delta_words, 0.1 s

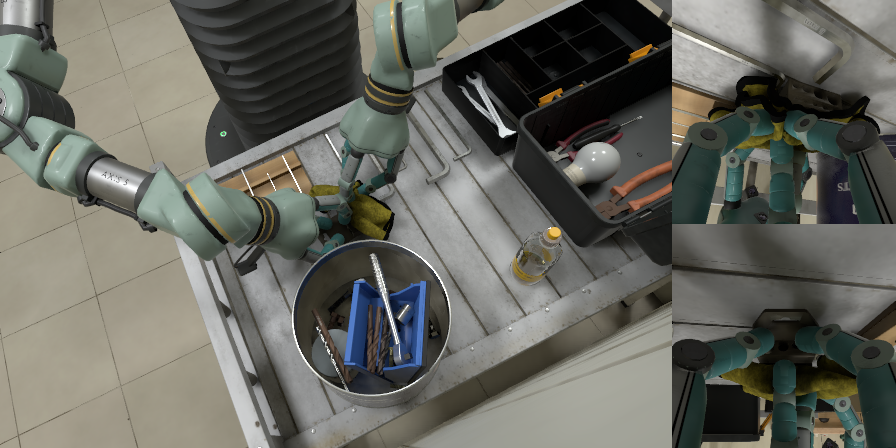R -76 621 293, 49 82 30, -12 -28 95, 19, tips 0 -17 146, 16 9 147, -15 9 146. L -40 600 343, -32 89 -34, 95 29 -13, 5, tips 0 7 146, 9 -8 146, -10 -8 147. Base. Camera 643, -11 90 43, 99 12 0

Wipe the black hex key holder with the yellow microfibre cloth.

R left 1 down 8 away 2 tipleft 1 open 7t500493503i505498502m499500500 L right 9 down 5 near 13 tipaway 1 open 27t500472481i468521471m533521470 B500500500
